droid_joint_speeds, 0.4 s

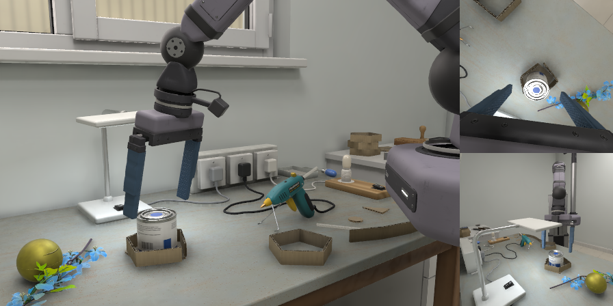R joints 6 31 103 -6 34 22, 541 -63 101, 21 -8 -97, 39 92 1, 128. Torso joints 760. Camera 287 627 310, 17 -97 -17, -98 -18 -1

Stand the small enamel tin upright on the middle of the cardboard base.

[-0.02, -0.36, -0.04, 0.04, 0.40, -0.04, 0.00, 0.000]
